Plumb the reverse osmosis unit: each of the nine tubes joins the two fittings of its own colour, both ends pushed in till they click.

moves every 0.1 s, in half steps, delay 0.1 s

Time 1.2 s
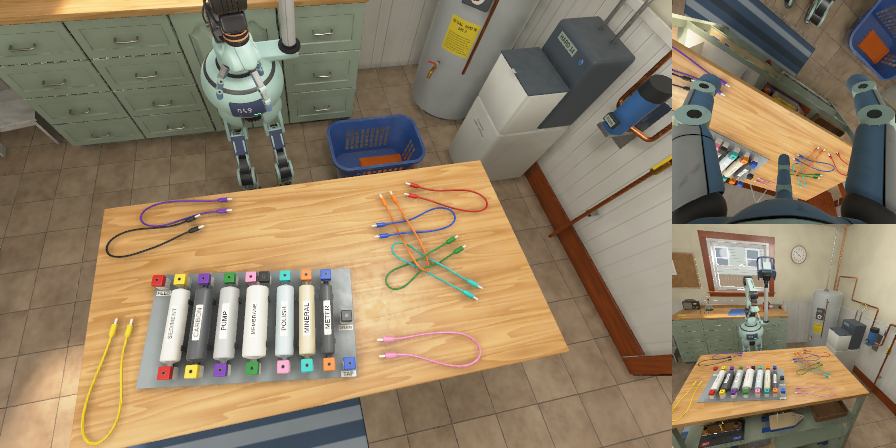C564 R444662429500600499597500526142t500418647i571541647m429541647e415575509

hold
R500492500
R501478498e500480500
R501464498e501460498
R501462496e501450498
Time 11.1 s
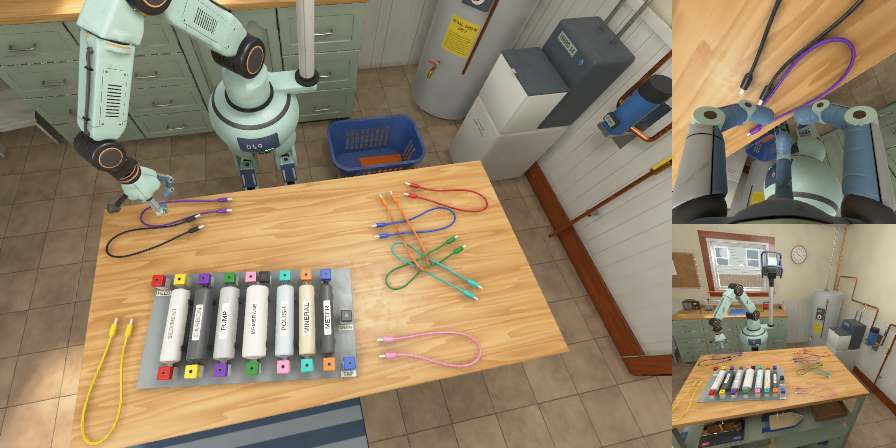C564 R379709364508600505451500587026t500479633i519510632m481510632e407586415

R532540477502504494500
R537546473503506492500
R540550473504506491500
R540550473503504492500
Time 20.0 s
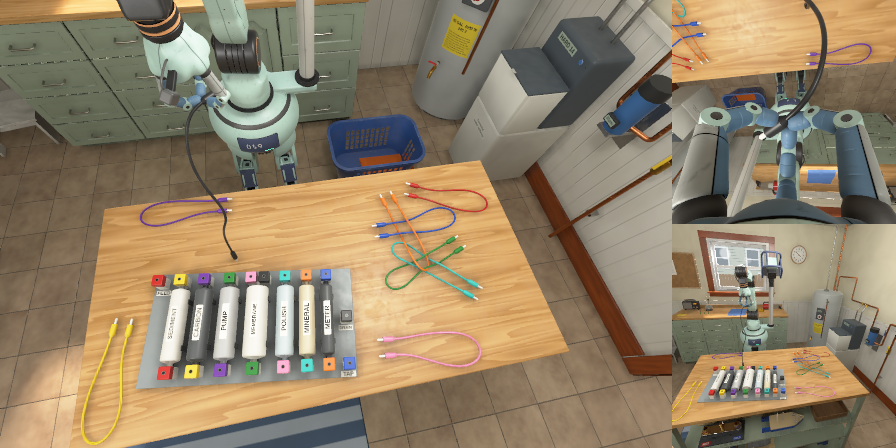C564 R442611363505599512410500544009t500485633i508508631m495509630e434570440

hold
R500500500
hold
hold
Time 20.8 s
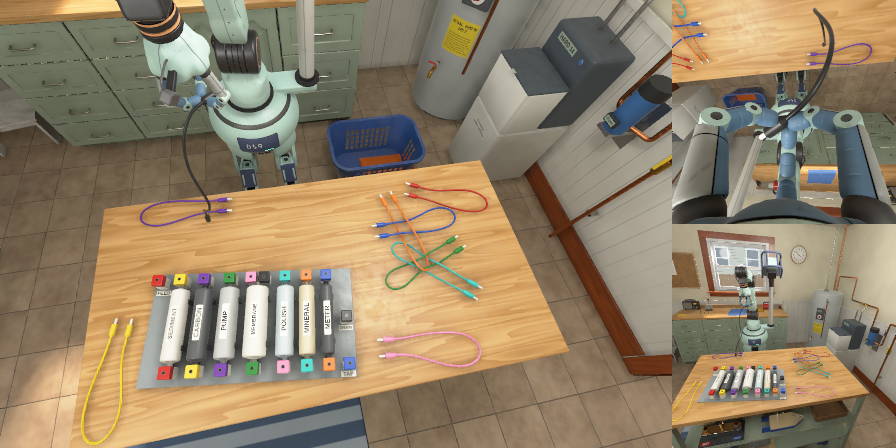C564 R442611363505599512410500544009t500485633i508508631m495509630e434570440

hold
hold
hold
hold
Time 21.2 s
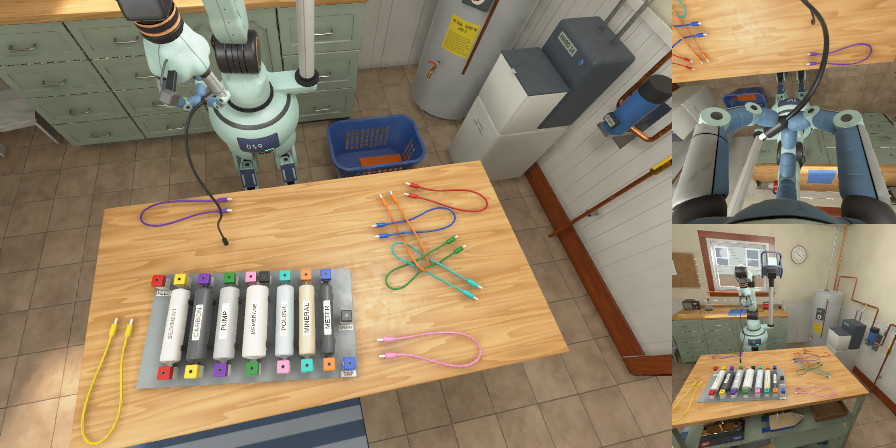C564 R442611363505599512410500544009t500485633i508508631m495509630e434570440

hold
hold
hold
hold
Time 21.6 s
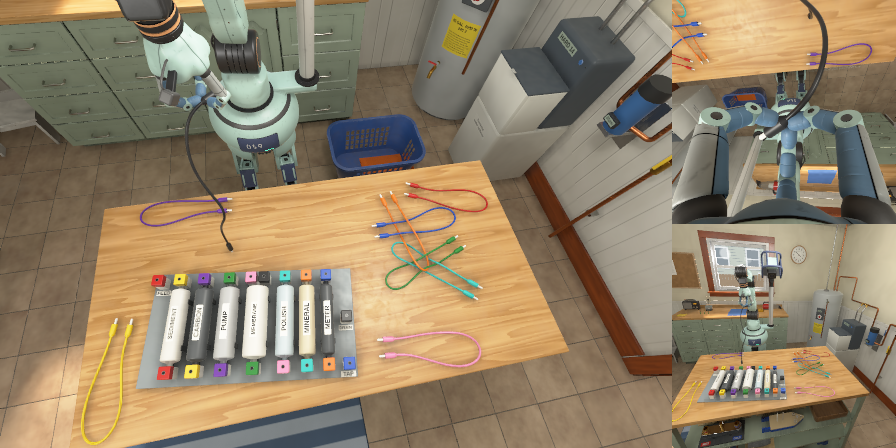C564 R442611363505599512410500544009t500485633i508508631m495509630e434570440

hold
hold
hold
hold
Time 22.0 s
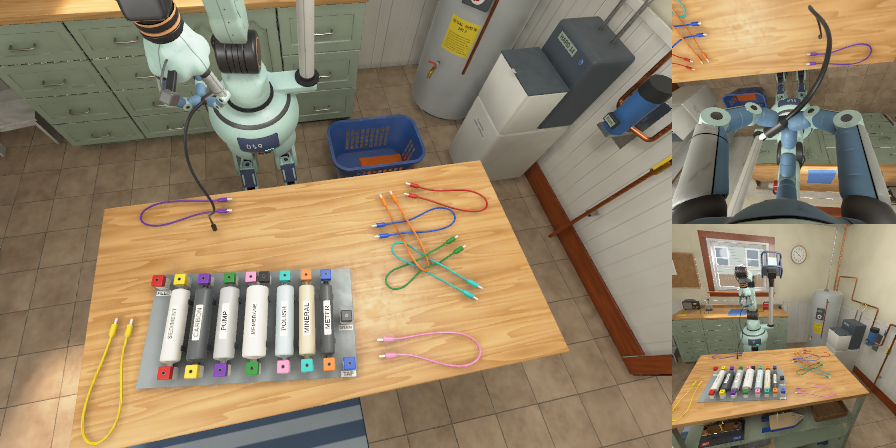C564 R442611363505599512410500544009t500485633i508508631m495509630e434570440

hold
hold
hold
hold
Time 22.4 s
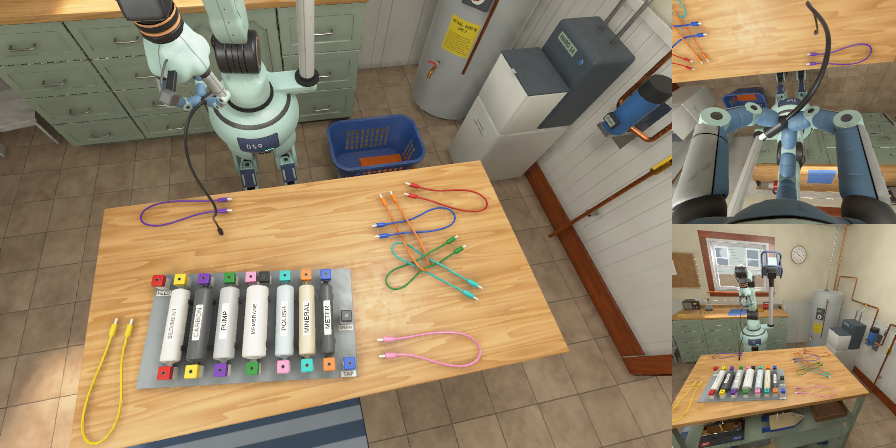C564 R442611363505599512410500544008t500485633i508508631m495509630e434570440

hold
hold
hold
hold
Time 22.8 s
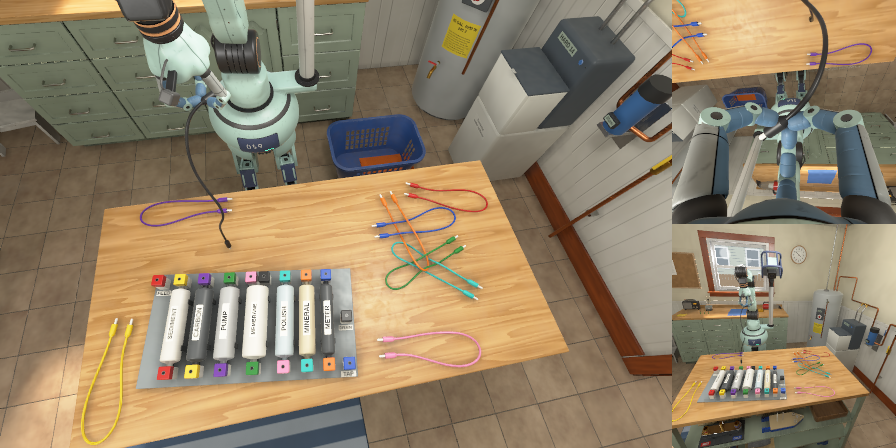C564 R442611363505599512410500544008t500485633i508508631m495509630e434570440

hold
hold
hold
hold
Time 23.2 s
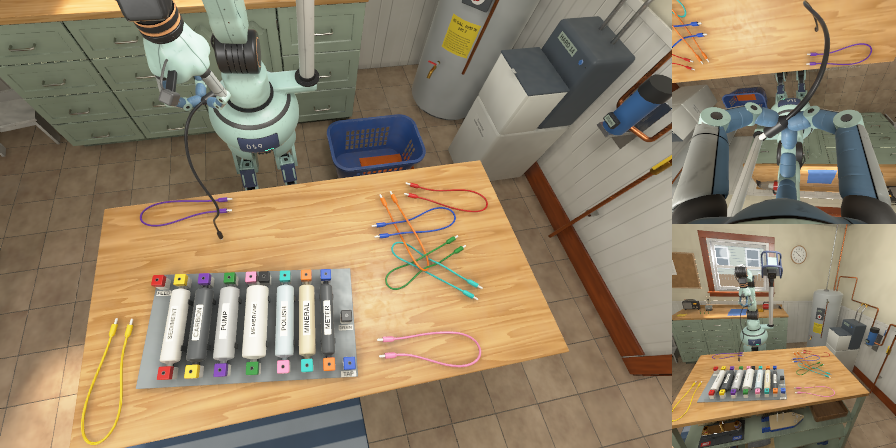C564 R442611363505599512410500544008t500485633i508508631m495509630e434570440

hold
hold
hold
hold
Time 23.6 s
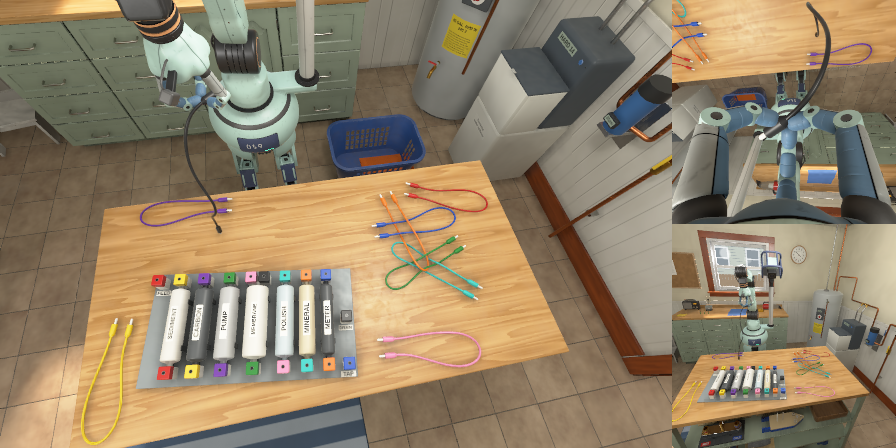C564 R442611363505599512410500544008t500485633i508508631m495509630e434570440

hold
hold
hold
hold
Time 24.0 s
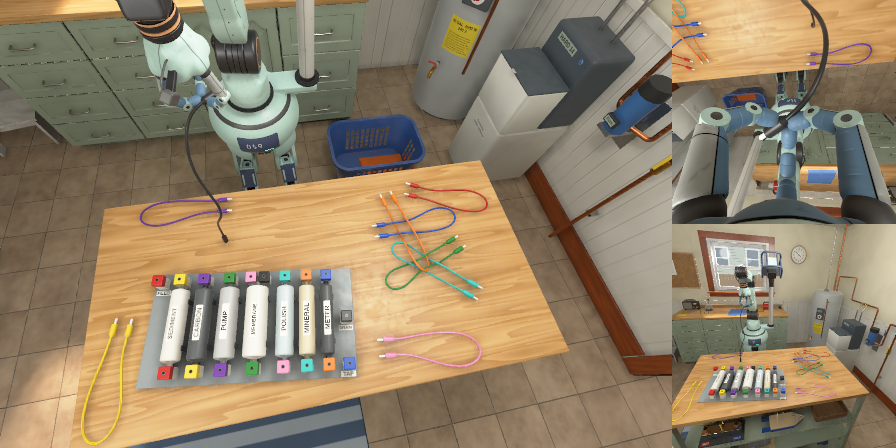C564 R442611363505599512410500544008t500485633i508508631m495510630e434570440

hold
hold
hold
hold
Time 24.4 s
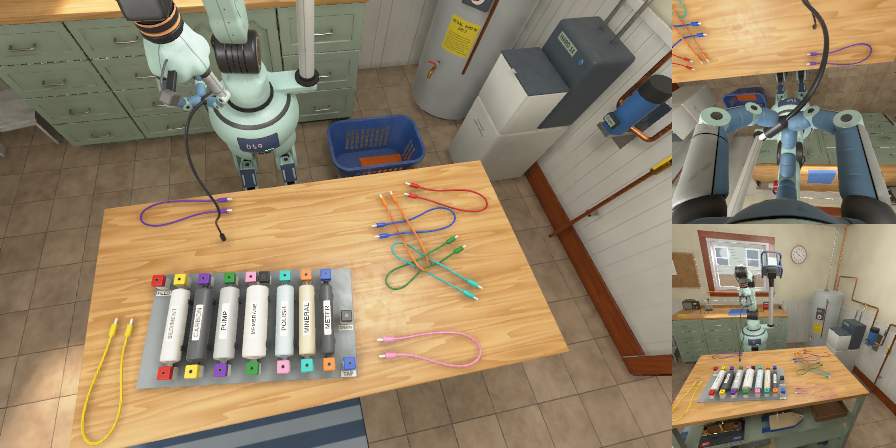C564 R442611363505599512410500544008t500485633i508508631m495510630e434570440

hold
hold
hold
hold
